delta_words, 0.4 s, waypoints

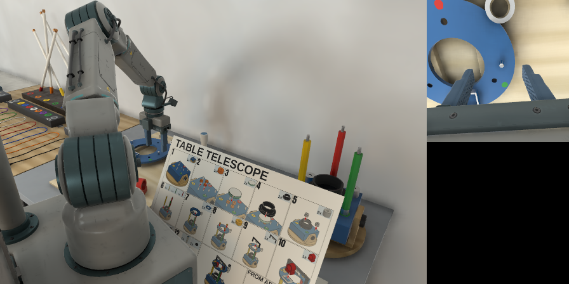R -202 549 1055, -1 100 -1, 80 1 -61, 68. Base. Camera 619, 0 45 89, 100 -1 0

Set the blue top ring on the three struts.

R right 5 down 35 away 2 tipright 1 B500500500
